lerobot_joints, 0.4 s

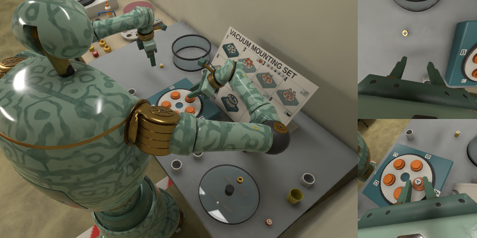R joints 64 61 -66 110 -90 75 -84, 428 -173 103, -9 69 -71, 99 14 1, 30. L joints 82 18 -71 85 116 -126 62, 532 76 116, 1 -1 -100, -69 -72 0, 54. Torso joints 296. Base. Camera -178 -450 842, 51 29 -81, 43 -90 -6
{"right_j1.pos": 64.3, "right_j2.pos": 61.3, "right_j3.pos": -65.9, "right_j4.pos": 110.0, "right_j5.pos": -90.2, "right_j6.pos": 75.2, "right_j7.pos": -83.6, "right_grip.pos": 27, "left_j1.pos": 82.0, "left_j2.pos": 18.4, "left_j3.pos": -70.9, "left_j4.pos": 84.5, "left_j5.pos": 116.3, "left_j6.pos": -125.9, "left_j7.pos": 62.1, "left_grip.pos": 49, "t1.pos": 296.2, "forward.pos": 0.0, "left.pos": 0.0, "turn_left.pos": 0.0}

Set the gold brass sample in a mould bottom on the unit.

{"right_j1.pos": 72.4, "right_j2.pos": 66.5, "right_j3.pos": -69.3, "right_j4.pos": 117.0, "right_j5.pos": -102.8, "right_j6.pos": 85.5, "right_j7.pos": -78.1, "right_grip.pos": 27, "left_j1.pos": 82.0, "left_j2.pos": 18.4, "left_j3.pos": -70.9, "left_j4.pos": 84.5, "left_j5.pos": 116.3, "left_j6.pos": -125.9, "left_j7.pos": 62.0, "left_grip.pos": 49, "t1.pos": 296.2, "forward.pos": 0.0, "left.pos": 0.0, "turn_left.pos": 0.0}
